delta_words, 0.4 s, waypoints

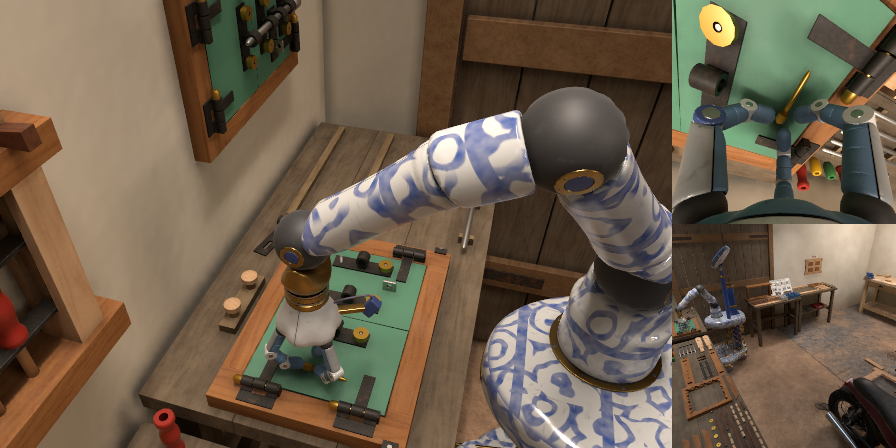R -46 710 529, 0 100 0, -37 0 -93, 23, tips 0 -20 132, 17 10 133, -17 9 133. Base. Camera 1557, -1 64 77, 100 1 0

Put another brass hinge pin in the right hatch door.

R right 4 down 16 near 3 ccw 2 open 1t500499500i500500500m500500500 B500500500
